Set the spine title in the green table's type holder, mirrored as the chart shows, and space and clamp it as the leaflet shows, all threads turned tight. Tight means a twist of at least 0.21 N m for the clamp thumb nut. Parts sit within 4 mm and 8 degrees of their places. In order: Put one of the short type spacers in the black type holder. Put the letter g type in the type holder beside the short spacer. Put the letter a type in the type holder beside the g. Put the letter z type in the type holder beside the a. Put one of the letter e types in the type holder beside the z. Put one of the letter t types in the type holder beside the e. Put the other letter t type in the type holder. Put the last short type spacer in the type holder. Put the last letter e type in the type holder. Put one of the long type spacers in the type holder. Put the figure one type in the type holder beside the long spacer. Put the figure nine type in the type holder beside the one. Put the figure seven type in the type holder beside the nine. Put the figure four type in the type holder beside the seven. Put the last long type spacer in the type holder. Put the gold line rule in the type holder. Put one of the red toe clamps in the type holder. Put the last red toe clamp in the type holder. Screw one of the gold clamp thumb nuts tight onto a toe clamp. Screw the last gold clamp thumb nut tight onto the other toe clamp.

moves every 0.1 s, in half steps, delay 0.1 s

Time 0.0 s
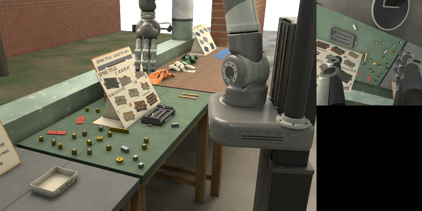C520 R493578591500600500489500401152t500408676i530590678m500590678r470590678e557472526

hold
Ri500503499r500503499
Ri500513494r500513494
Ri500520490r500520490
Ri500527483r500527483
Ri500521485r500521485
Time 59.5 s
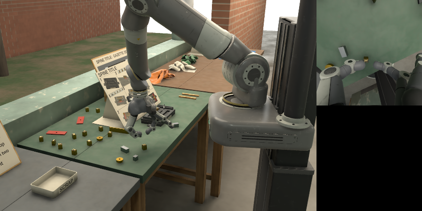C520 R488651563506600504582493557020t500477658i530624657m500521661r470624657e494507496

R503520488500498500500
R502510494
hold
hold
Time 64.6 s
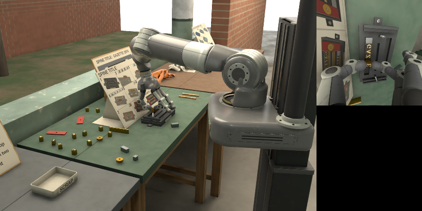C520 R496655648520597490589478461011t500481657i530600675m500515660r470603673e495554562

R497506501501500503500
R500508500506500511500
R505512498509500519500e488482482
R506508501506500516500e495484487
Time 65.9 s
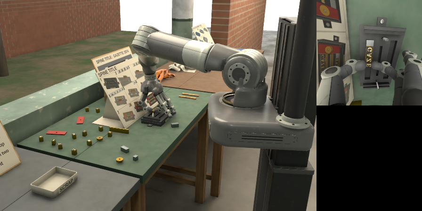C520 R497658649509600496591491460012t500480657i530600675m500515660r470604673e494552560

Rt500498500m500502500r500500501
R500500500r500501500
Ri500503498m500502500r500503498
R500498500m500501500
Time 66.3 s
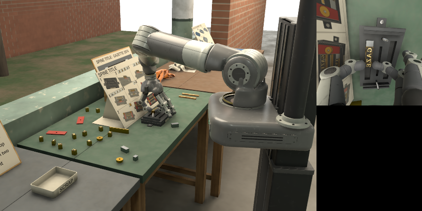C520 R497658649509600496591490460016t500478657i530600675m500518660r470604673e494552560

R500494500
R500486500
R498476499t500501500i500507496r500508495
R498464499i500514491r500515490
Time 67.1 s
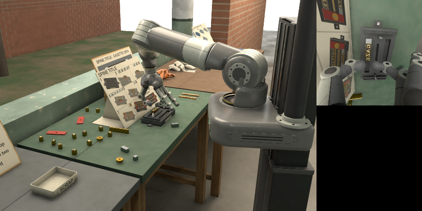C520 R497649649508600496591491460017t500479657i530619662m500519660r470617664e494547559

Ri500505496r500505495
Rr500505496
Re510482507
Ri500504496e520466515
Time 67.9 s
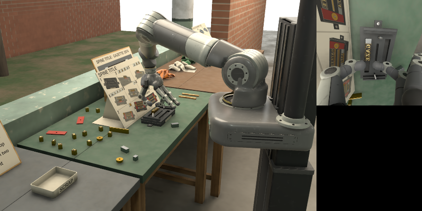C520 R497650649509600495591490460017t500479657i530621660m500519660r470624658e500539563

Ri500503497e531470520
Re533472521
Re533476521
Ri500503497e533478521
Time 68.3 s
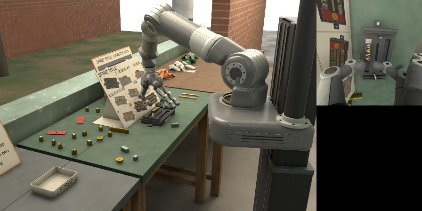C520 R497650649509600495591490460017t500479657i530620661m500519660r470624657e507532567

Re534480521
Ri500503497e534482521
Ri500503497e534484521
Ri500503497e531488518
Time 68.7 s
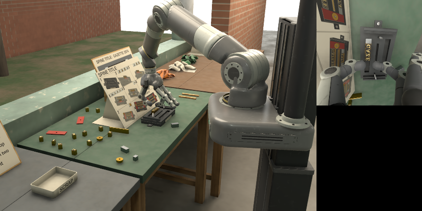C520 R497649649509599495591490460017t500479657i530618662m500519660r470624657e514527572

Ri500503497
hold
Ri500505496
hold
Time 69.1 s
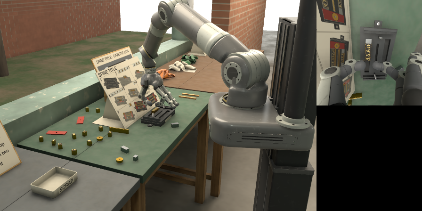C520 R497649649509600496591490460017t500479657i530616665m500519660r470624657e518526574

R500500500i500506495
R496498494500498500500i500505496
R488494482500492500500i500504496
R477490462500484500500t500499501m500501500
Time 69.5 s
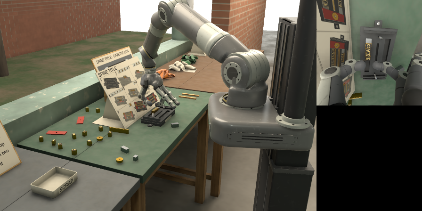C520 R497649648509600495591490461017t500479657i530622660m500519660r470624657e518525574

R462482436500474500500
R449474415501466498500
R441470405501460498500e484444441
R439470400501458498500m500501500
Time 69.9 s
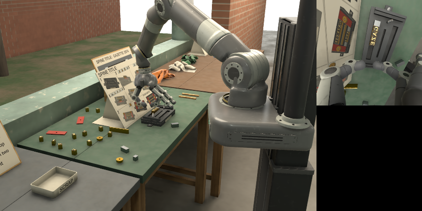C520 R489646635510600498597490478018t500478658i530624657m500519660r470625657e514517565

R438474401499460497500
R433478403498464499500
R427484407498468499500
R420490413498474499500
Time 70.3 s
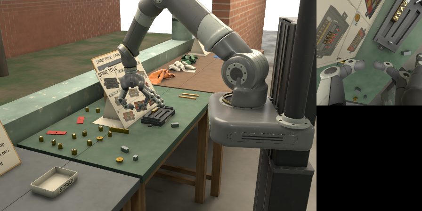C520 R474640614510599501599490509019t500478658i530625657m500520660r470625657e511507552

R413498419501480498500
R409506424500486500500e465516465
R404512430500490500500e461528474
R401518438
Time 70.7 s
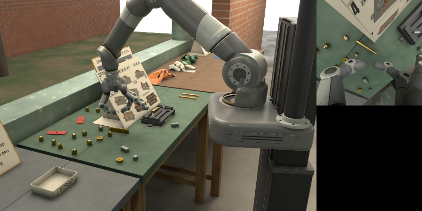C520 R455639595511599503596489525019t500478658i530625657m500520660r470625657e504507542

R398522439
R397524440
R398524443499498502500
R400526444
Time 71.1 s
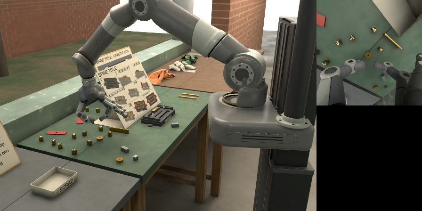C520 R433644581511599503596488527019t500478658i530625657m500520660r470625657e493518535

R400526444
R404526445
R414524452
R431522464
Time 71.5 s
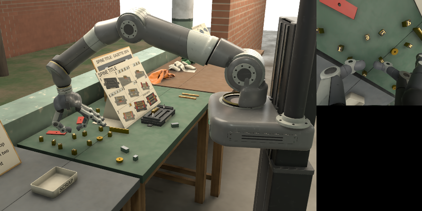C520 R411649569511599503595488528019t500478658i530625657m500520660r470625657e483536530

R453520473
R472520479
R486518487
R494514493
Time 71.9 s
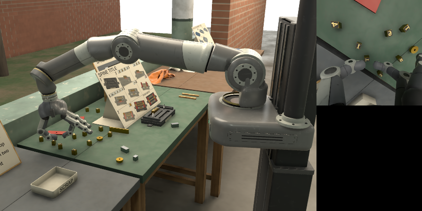C520 R399654562511599503595488528019t500478658i530625657m500520660r470625657e479551528

hold
R498500499
hold
hold
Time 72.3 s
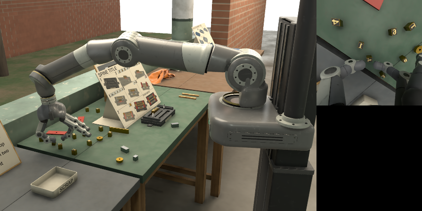C520 R399656561511599503595489528019t500478658i530625657m500520660r470625657e479553527

hold
R500482500500488500500
R500464500500470500500t500501500m500499500
R501456498500446500500
R499460497500426500500
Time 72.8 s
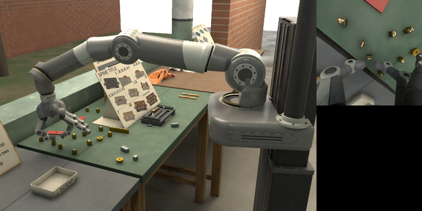C520 R398652561510599504592489538019t500478658i530625657m500520660r470625657e479549527

R497480497500416500500
R495504496501412498500e510478511
R496520498501410498500
R496524498500412500500
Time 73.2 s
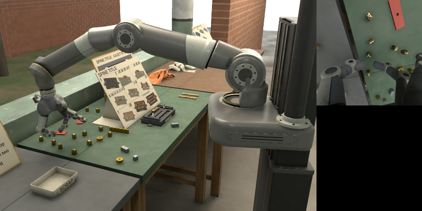C520 R398648560506599510551489585017t500479658i530625657m500520660r470625657e481541527

R501520498499416502500
R503514499500420500500
R506512502500434500500
R509514504500452500500
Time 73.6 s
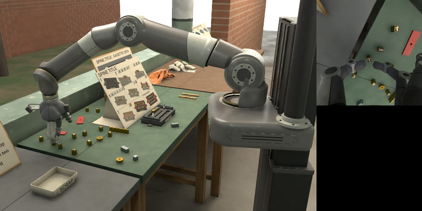C520 R397652560499599511488489599017t500479658i530625657m500520660r470625657e483537531

R509514504499474502500
R507514505499490502500
R504508502
hold
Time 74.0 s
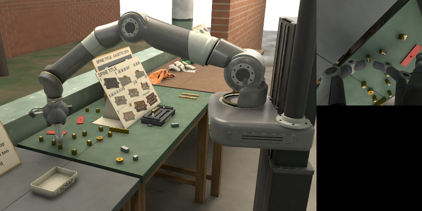C520 R399655561496599510464489593017t500479658i530625657m500519660r470625657e484536534

R500498500500500500500
hold
hold
R500514500
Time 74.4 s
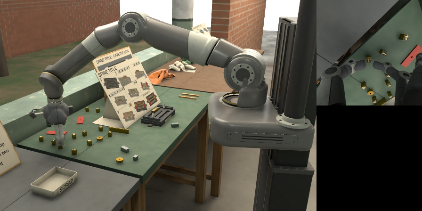C520 R399656561496599510464489592017t500479658i530625657m500519660r470625657e484536534

R500524500m500499500
R499530502t500502499i500498502m500496498r500498502
R501526503500498500500t500503500i500501500m500497500r500500499
R501516503t500505500m500495500r500500499
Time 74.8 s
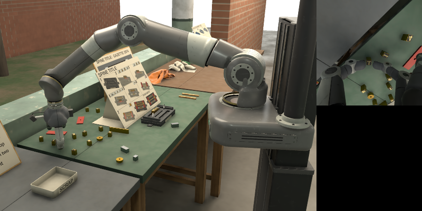C520 R399660561496599510464489593016t500479658i530624657m500518660r470624657e484539534

R499506502500500500500m500496501r500501499
Rt500499500m500499500
Rt500501498i500499501m500496497r500498502
Rt500504497i500495504m500492495r500493506
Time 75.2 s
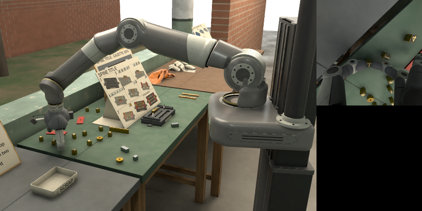C520 R399662561496599510463489592011t500482658i530624658m500516661r470625657e483541534

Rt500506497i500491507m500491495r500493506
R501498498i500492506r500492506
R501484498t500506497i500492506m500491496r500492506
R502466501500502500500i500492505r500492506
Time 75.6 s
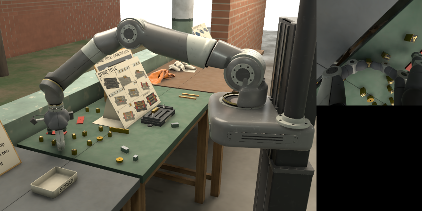C520 R399662561496599510463489592009t500482657i530616664m500514659r470617663e483541534

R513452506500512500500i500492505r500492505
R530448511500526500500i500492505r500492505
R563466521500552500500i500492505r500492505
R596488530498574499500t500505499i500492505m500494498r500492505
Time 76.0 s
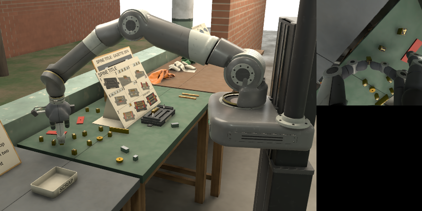C520 R402653562496599511473489596001t500485656i530607670m500509657r470607670e486532534

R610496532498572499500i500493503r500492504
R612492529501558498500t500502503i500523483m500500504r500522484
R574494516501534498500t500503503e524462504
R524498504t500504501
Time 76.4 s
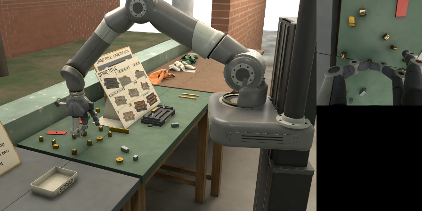C520 R425651569502599511524489597000t500487656i530604671m500507658r470605671e493517533

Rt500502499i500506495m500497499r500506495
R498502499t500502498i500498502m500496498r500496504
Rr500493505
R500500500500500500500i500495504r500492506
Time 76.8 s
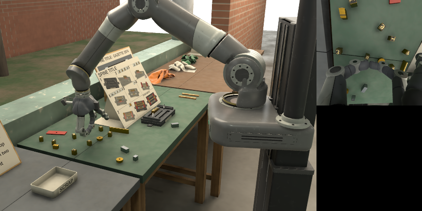C520 R428651570503599511528489595000t500488658i530623658m500508660r470623659e494515534

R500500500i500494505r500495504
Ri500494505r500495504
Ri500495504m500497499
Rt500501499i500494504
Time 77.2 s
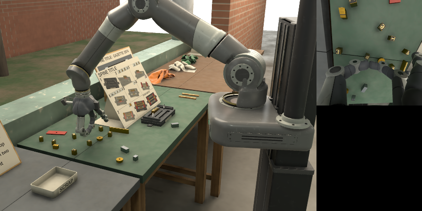C520 R429650570503599511528489595000t500488658i530616664m500508660r470615665e494515534

Rm500498499r500498501
R494492498t500501499i500499501m500499499r500500499
R486478496t500498499i500506496m500503499r500506496
R464466493497500501500t500493499i500511492m500508500r500512491
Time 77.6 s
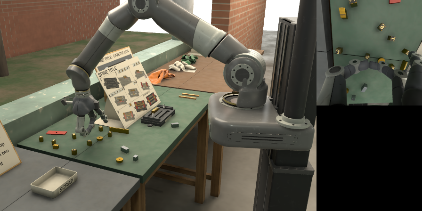C520 R428650569503599511528489595000t500488658i530611667m500508660r470611668e494515533

R433462489t500487501i500511491m500514501r500511491
R411472484496500500500t500493500m500508501r500507494
R401488481496500500500t500493500m500508500
R403502482496500500500m500503500
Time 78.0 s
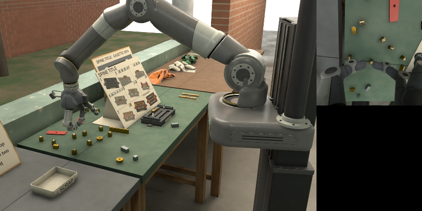C520 R415643567502600508528491595017t500479658i530623658m500519660r470623658e491520532

R413510484495500502500
R434518487
R462526492
R485528496
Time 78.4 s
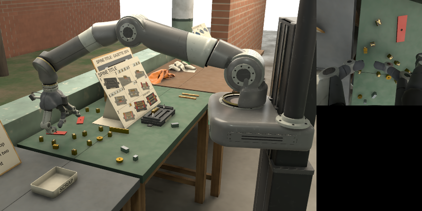C520 R396644563502600505529494596023t500475658i530624657m500522660r470625657e482540531

R496520498
R502512501
hold
R500500500
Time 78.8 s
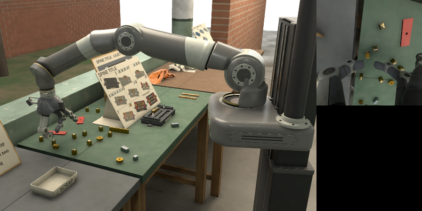C520 R394649562502600505528494596023t500475658i530624657m500522660r470624657e481545531

hold
hold
hold
R500500500500486500500
R500502500501468498500t500501500
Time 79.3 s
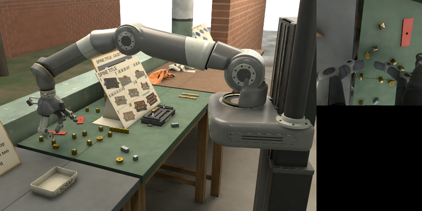C520 R394649562502600505528495596023t500475658i530624657m500522660r470624657e481544531

R503504499502444496500
R501504498502422496500m500499500
R501502498502408494500
R503502499504402495500
